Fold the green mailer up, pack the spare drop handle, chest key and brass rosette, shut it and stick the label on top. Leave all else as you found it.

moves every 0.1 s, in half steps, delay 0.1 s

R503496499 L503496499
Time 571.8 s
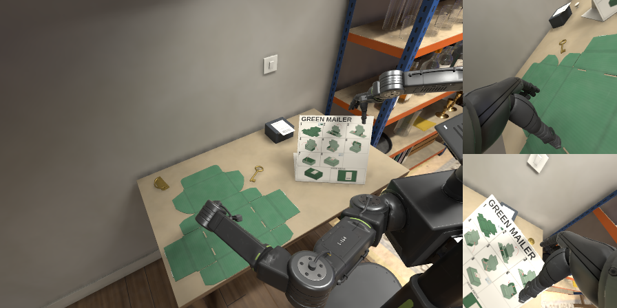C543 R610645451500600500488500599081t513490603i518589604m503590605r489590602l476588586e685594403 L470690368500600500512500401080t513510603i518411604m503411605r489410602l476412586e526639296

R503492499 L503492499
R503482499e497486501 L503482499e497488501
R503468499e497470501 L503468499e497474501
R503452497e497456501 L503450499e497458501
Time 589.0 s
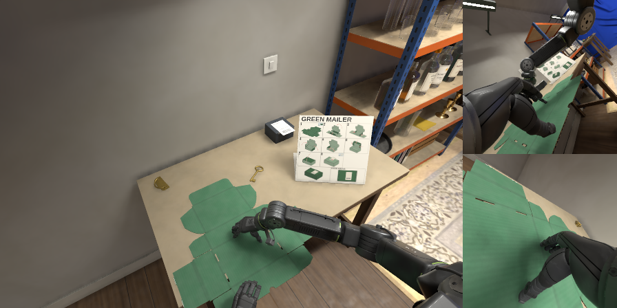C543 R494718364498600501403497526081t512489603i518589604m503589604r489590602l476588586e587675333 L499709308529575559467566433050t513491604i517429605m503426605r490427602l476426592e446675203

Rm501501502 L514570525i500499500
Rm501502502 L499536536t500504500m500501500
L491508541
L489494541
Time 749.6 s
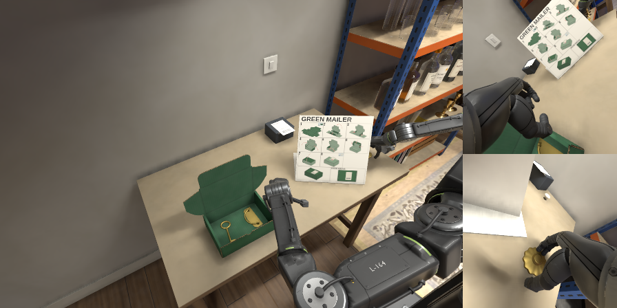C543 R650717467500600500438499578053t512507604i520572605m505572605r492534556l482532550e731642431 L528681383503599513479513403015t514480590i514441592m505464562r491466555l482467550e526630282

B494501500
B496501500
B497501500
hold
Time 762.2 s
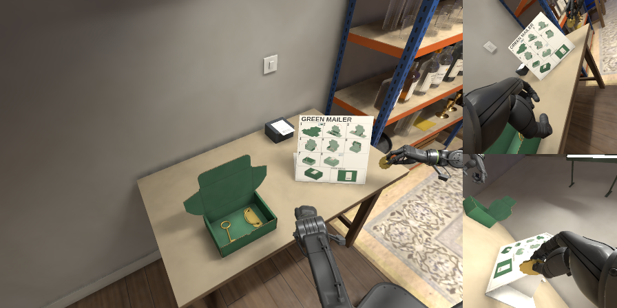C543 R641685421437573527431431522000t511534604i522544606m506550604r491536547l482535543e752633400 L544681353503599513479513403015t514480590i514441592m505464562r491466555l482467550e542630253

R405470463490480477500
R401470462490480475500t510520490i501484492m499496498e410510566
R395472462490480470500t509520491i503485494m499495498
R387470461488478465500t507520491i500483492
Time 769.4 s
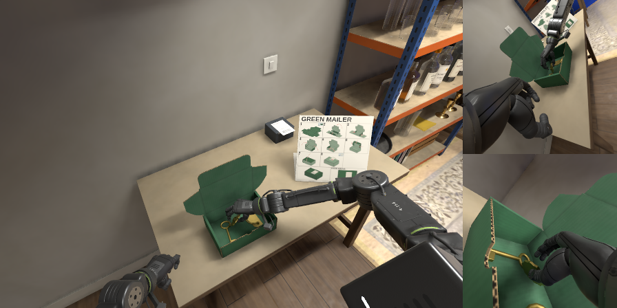C543 R483709380461592508410460519025t513521604i519558606m505559605r492534552l482533548e589649361 L439681319505599512464513408015t514480590i514441592m505464562r491466555l482467550e422630219

R526524495497500486500r500500502
R524524494495500481500l500500501
R524524492494500476500
R527518491494500470500r500500501e456434515
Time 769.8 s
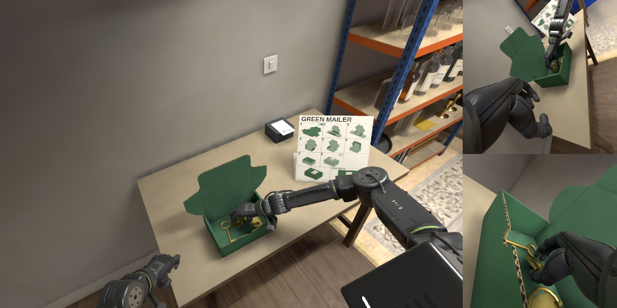C543 R487714379470595506407469520025t513520604i519558606m505558605r492534555l482532550e589646362 L439681319505599512464513408015t514480590i514441592m505464562r491466555l482467550e422630219

R529514492495500468500
R523508496497500475500i500498500m501499500
R515504499497500486500t500506499i500496499m500496499r500500499l500500499
R509506499t500507499i500495499m500493499r500500498l500500498
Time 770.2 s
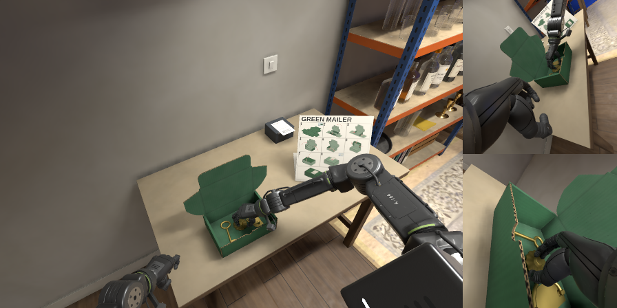C543 R491716378485599504403485520027t513521604i519556605m505565605r492533555l482532550e582633364 L438681318505599512464513408015t514480590i514441592m505464562r491466555l482467550e422630219

Ri500497499l501500498
Rr500500498l501501498
Rt500495501i500505501m500495501r500500502l500500501
R505482498m500494501r500500502
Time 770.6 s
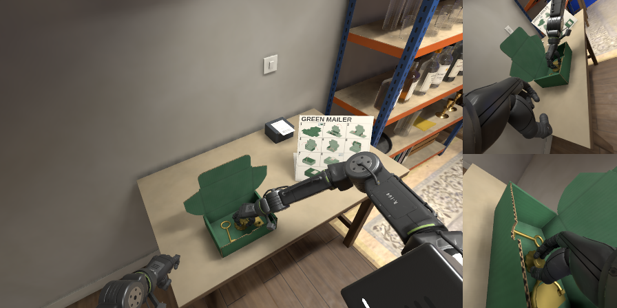C543 R492716378486599503403485520019t513526603i519553605m505563605r492533553l482533548e581633364 L439681318505599512464513408015t514480590i514441592m505464562r491466555l482467550e422630219

R505448498t500494501
R503410497m500494500l500500501
R503380497m500499499
R523380500500504500500m500502499e530412499
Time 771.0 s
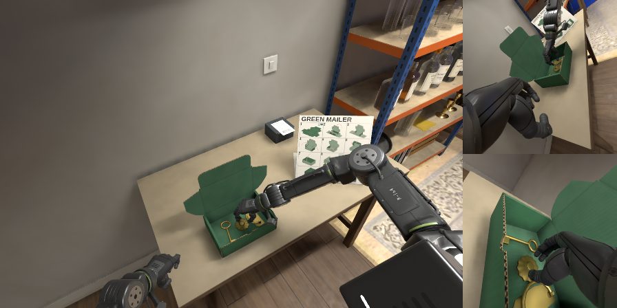C543 R492707378486599503403486520024t513520604i519558606m505557606r492533555l482533550e583626365 L439681319505599512464513408015t514480590i514441592m505464562r491466555l482467550e422630219

R551394507500508500500m500502500e565440497
R584420515498514499500m500502500e598472495
R607440522498518499500e614482488
R621454525498520499500e621492480
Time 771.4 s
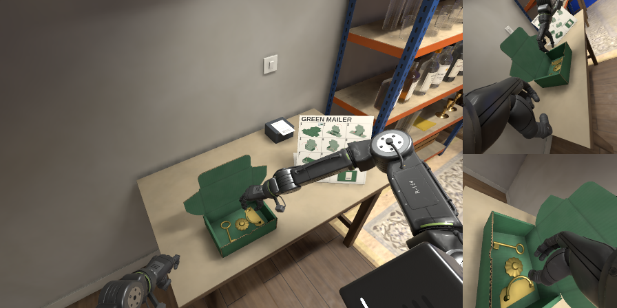C543 R501690380487599504404486526026t513520604i519558606m505559605r492533555l482533550e593614364 L439681318505599512464513408015t514480590i514441592m505464562r491466555l482467550e422630219

R625460527500520500500e627508472
R595468520500516500500
R556482511
hold
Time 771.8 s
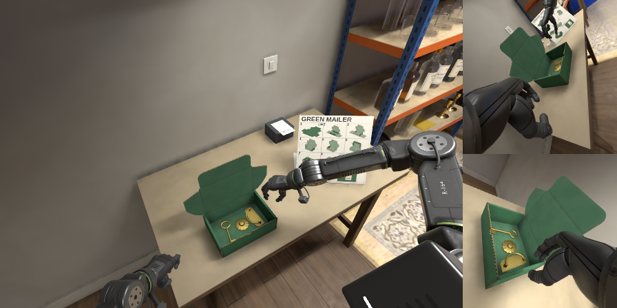C543 R520683384487599505408486537026t513520604i519558606m505559605r492533555l482533550e614614360 L439681319505599512464513408015t514480590i514441592m505464562r491466555l482467550e422630219

hold
hold
hold
Lt500501502i500498503m500500502
Lt500506509i499491510m499499513r500502506l501500502
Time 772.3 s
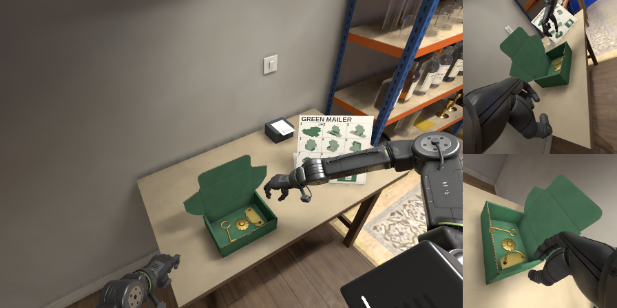C543 R521683384487599505408486537026t513520604i519558606m505559605r492533555l482533550e617614359 L439681319505599512464513408015t514480590i514441592m505464562r491466555l482467550e422630219

Lt501518514i501479513m498484532r499496527l501502514
Lt500525511i502477509m498458539r498470545l499487535
Lt499524504i504482503m499450529r497447539l494459538
Lt498514500m500466513r497454521l494447523
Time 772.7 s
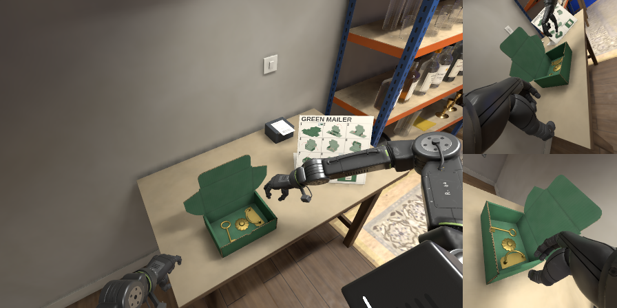C543 R521683384487599505408486537026t513520604i519558606m505559605r492533555l482533550e617614359 L439681319505599512464513408047t515496604i514421605m504451594r491463582l483469565e422630219

Li502496500m500483501r501468503l494456502
Lt499502499i501497499m500492499r501487498l499482495
Lt500501500m500494499r501493499l500492496
Rt500499500i500502500 Li500499500r501497499
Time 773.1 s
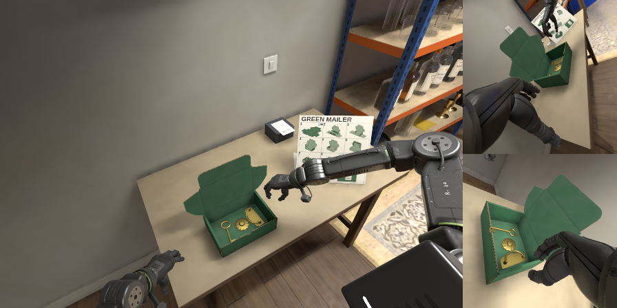C543 R521683384487599505408486537026t513520604i519558606m505559605r492533555l482533550e617614359 L439681319505599512464513408080t513510603i517412604m503414605r488413603l476416588e422630219

Rt500493501i500509501m500505501r500499504l501500501
Rt500482501i500520501m499515502r499501521l501498512
Rt500474500i498524500m498522502r497522542l499508532
Rt500476498i498521497m498524499r497548543l494535540
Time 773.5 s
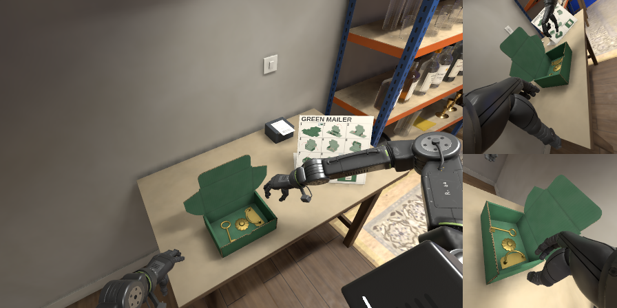C543 R521683384487599505408486537040t512514605i520567607m505564606r492532561l483532552e617614359 L439681319505599512464513408080t513511603i518411604m503410605r489410602l476412586e422630219

Ri498513497m499518498r499551526l493553525
Rl494543507
Rr501517498l498526494
Rr500509499l500511495
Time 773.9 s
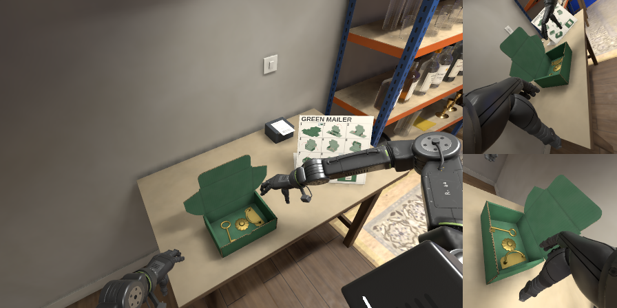C543 R521683384487599505408486537081t512490604i517588605m504589605r489581603l476577591e617614359 L439681319505599512464513408080t513511603i518411604m503410605r489410602l476412586e422630219

Rl501506497
hold
hold
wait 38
R500488496507508509500t500501500i500499500r500498500l500499500 L508498514500486494500t500498501i500502501m500502500r500502500l500501501
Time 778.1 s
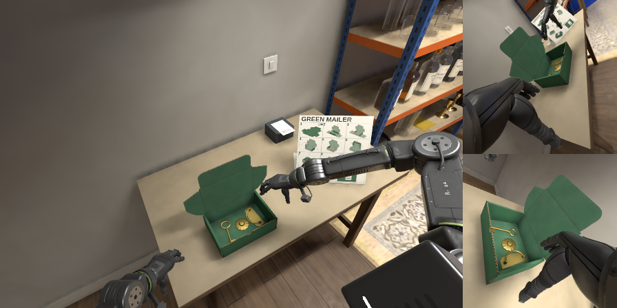C543 R521683384487599505408486537081t512490603i517590604m504590605r490590602l476588586e617614359 L439681319505599512464513408080t513511603i518411604m503410605r489410602l476412586e422630219

R499480491516514521500t500506501i500497501m500498500r500497500l500498501 L512500530501472487500t500496501i500504501m500503500r500503500l500502501
R497474490522520528500t500502501i500498501m500497500 L518500541500462483500t500493502m500501500r500504500l500503502
R497470490523522530500t500501501i500498501m500496500r500498500l500499501 L520500544498460482500t500486503i500506502m500502501r500505500l500504502
R496470494522524532500 L520500544498458482500t500496500i500501499m500505500l500501501
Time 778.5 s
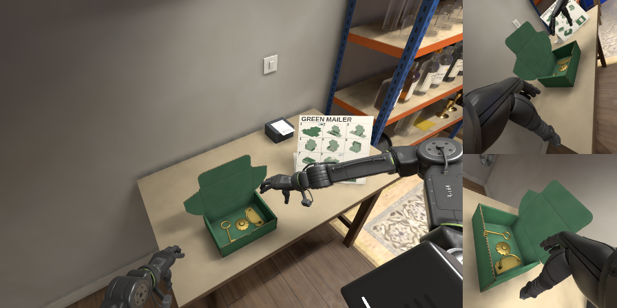C543 R521681384479597513413475542081t513493604i517588605m504588605r490588602l476586586e621619358 L440681323509599513477515404080t513508604i517416606m503413605r489413602l476414587e421631222

R494470493524524533500t500502500i500497500m500498500r500498500 L517500545500458483500t500495501i501500500m500504500r500505500l500503502
R493470495524524533500t500506501i500499500l500499501 L517500545500458483500t500505499i500496499m500501500r500502500l500499500
R491468495524522533500t500501500m500498500 L520500544500458483500t500499499i500502499m500504500r500505500l500503501
R491468495524522533500t500502501i500498501r500498500l500498501 L520500544500458483500t500500499i500502499m500505500l500503502
